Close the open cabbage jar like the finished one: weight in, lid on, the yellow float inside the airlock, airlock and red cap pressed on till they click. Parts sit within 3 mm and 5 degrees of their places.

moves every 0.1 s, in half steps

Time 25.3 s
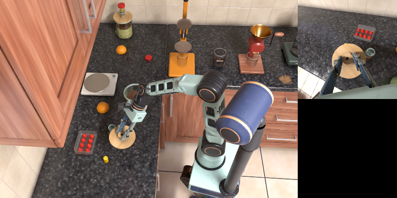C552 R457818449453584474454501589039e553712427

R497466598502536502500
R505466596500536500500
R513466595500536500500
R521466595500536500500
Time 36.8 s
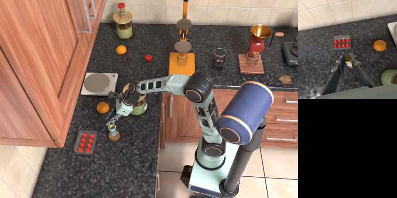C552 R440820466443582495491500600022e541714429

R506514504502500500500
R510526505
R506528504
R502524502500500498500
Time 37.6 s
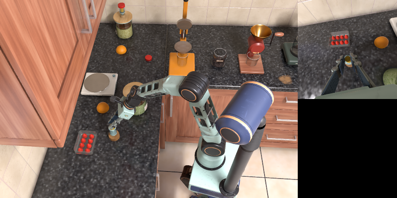C552 R442829467444583495491500600022e537716431

R500512500
R500506500
R500504500
hold
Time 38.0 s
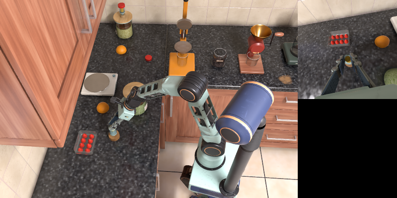C552 R442831467444583495491500600022e536716431

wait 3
R498500500
hold
hold
R500500502
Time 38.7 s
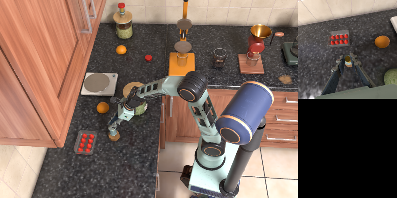C552 R441831467444583495491500600022e535716431

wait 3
R500500500500500500510
R500500500500500500506
hold
hold
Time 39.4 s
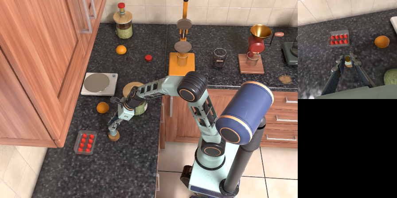C552 R441831467444583495491500600023e535716431

hold
hold
R500500500500500500538
hold
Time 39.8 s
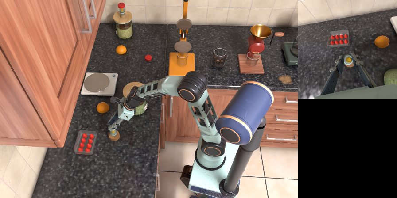C552 R441831467444583495491500600035e535716431

hold
hold
hold
hold
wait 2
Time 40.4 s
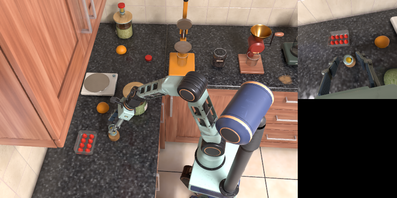C552 R441831467444583495491500600066e535716431

R500512500
R500526500
R500536498
R500540498
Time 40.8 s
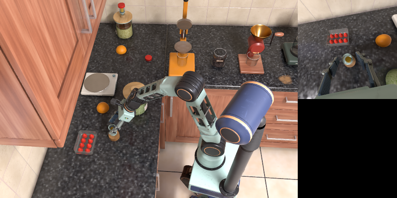C552 R441836467444583495491500600066e533718433

R502534500
R502524500
R500514500
R498508500
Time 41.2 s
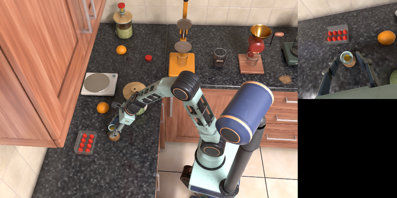C552 R441841467444583495491500600066e529719435

hold
hold
hold
R500500500500500500460
R500500500500500500460
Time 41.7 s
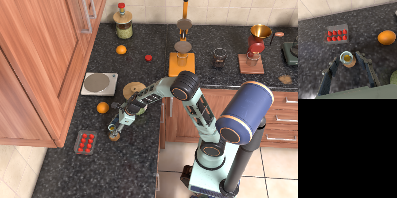C552 R441842467444583495491500600063e529720435

R500500500500500500460
R500500500500500500460
R500500500500500500460
R500500500500500500490
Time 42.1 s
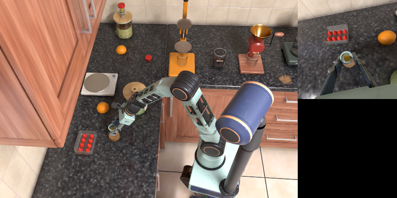C552 R441842467444583495491500600038e529720435

R500500500500500500490
R500500500500500500490
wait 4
R500482500
R500462500
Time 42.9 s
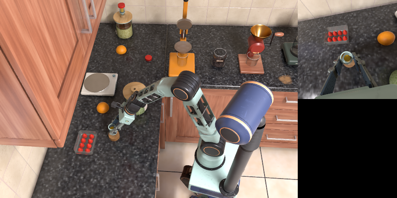C552 R441839467444583495491500600038e530719435

R502444500
R500434500
R503420508500502500500
R505410518500504502500
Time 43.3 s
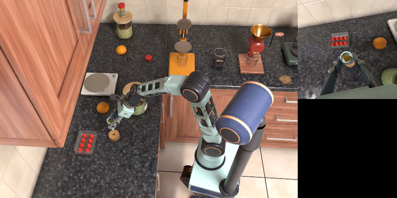C552 R442824468444583496492500600038e538715430

R512410533498508500500
R517414547498510500500
R524426562500514500500
R533438574500518500500
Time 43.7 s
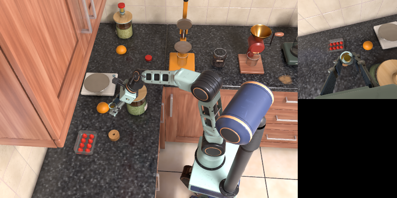C552 R447806479443582501502500600038e548713428

R537454578500518500500
R542462581500520500500
R548466583500520500500
R552466583500522500500
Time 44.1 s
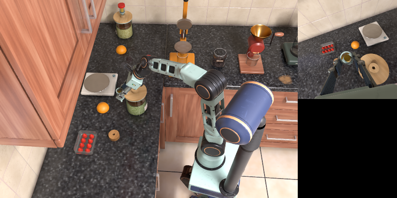C552 R457798497444582509516501599038e552712429

R556466580502522500500
R555468572502520498500
R553472565500518498500
R544484551500514500500
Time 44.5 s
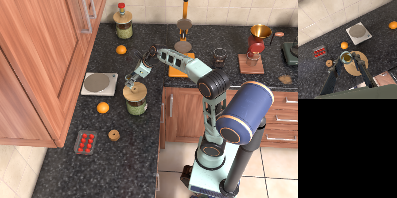C552 R468791512446583517530500595038e554712430

R528504534502510500500
R517518519502506500500
R507520510500504500500
R502510504
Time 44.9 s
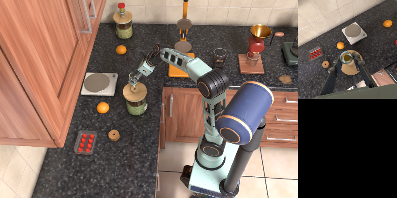C552 R472794516447583519534500594038e554712431

R502506500
hold
hold
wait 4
R498514500500500498500
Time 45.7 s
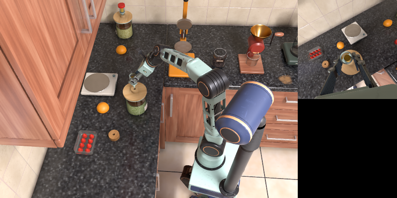C552 R472794516447583519534500594038e554712431

R498526502
R498528502
R500522500
R502522500
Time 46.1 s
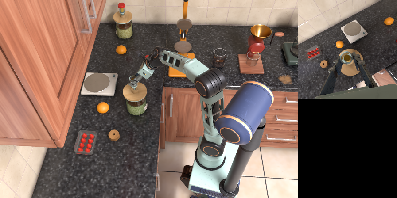C552 R471800516448583519534500594038e551713432

R500522500
R498520500
R496518500
R496520500
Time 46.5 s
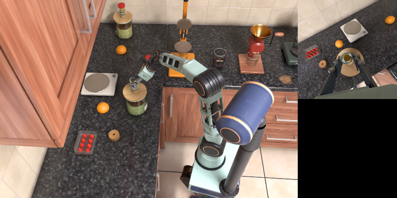C552 R471803516447583519534500594038e550713433

R494526502
R494528502
hold
R494520502
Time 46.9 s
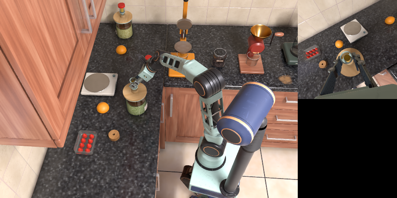C552 R472803516447582520534500594038e550713433

R496512500
R498506500
R498500500
R500496500
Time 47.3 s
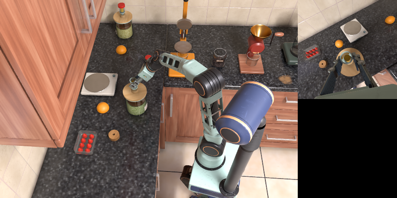C552 R471803516448583519534500594038e550713433

hold
R500496500
R500496500
hold
hold
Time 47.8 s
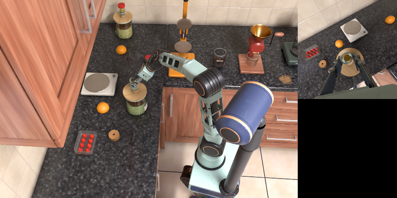C552 R471803516448583519534500594038e550713433

hold
R500500500
R500502498
hold
R500500500500500500526
hold
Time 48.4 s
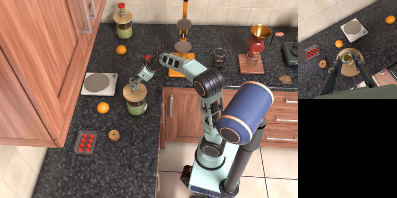C552 R471803516448583519534500594039e550713433

hold
hold
hold
hold
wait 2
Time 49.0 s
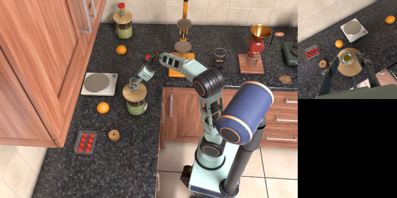C552 R471803516448583519534500594064e550713433

R504480498
R508454495
R514424495
R514412497500500500509
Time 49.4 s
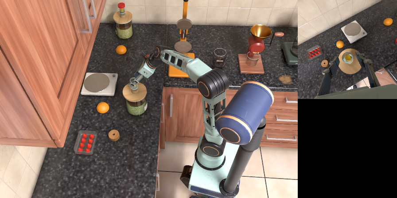C552 R473794515448583519534500594064e555712430

R508410503
R503428514500504500500
R496464536500508500500
R494504557500512500500
